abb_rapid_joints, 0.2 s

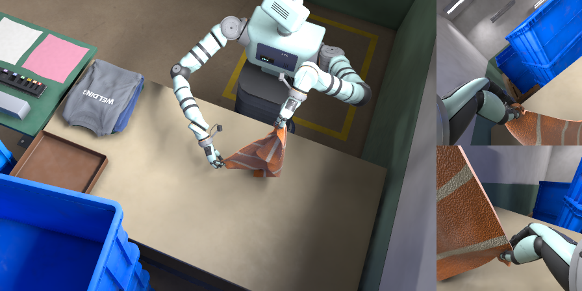R joints 60 43 -52 83 90 -43 49, 593 -48 913, -14 64 -76, 97 26 4, 0, tips 12 34 105, 19 41 105, 2 39 104. L joints 114 57 -55 86 112 -110 93, 559 126 1322, 18 -14 -97, -98 -3 -17, 1, tips 11 -27 105, 18 -40 105, 3 -42 106. Torso joints 244. Base. Camera 1419 178 2671, -45 -14 -88, -38 92 5
T_ROB_R: MoveAbsJ [59.7,42.9,-52.1,83.1,89.8,-42.7,48.8], vmax, fine, tool0;
T_ROB_R: g_MoveTo 0.0;
T_ROB_R: Set_thumb [12.5,33.7,105.0];
T_ROB_R: Set_index [18.5,41.5,105.3];
T_ROB_R: Set_middle [2.0,39.5,104.0];
T_ROB_L: MoveAbsJ [114.4,57.4,-54.8,85.8,112.0,-110.0,93.1], vmax, fine, tool0;
T_ROB_L: g_MoveTo 1.4;
T_ROB_L: Set_thumb [10.6,-26.8,104.6];
T_ROB_L: Set_index [17.7,-39.8,104.7];
T_ROB_L: Set_middle [3.3,-41.7,106.3];
Set_torso [243.8];
Set_base [0.0,0.0,0.0];

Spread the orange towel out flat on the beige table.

T_ROB_R: MoveAbsJ [60.0,48.3,-52.0,88.2,86.8,-45.0,54.4], vmax, fine, tool0;
T_ROB_R: Set_thumb [16.7,65.5,87.8];
T_ROB_R: Set_index [15.0,20.5,94.3];
T_ROB_R: Set_middle [4.6,31.8,99.3];
T_ROB_L: MoveAbsJ [111.9,59.9,-53.3,87.3,111.8,-107.7,92.1], vmax, fine, tool0;
T_ROB_L: g_MoveTo 0.2;
T_ROB_L: Set_thumb [16.4,-58.5,90.3];
T_ROB_L: Set_index [15.0,-20.4,93.6];
T_ROB_L: Set_middle [4.8,-30.2,99.3];
Set_base [0.0,0.2,0.0];
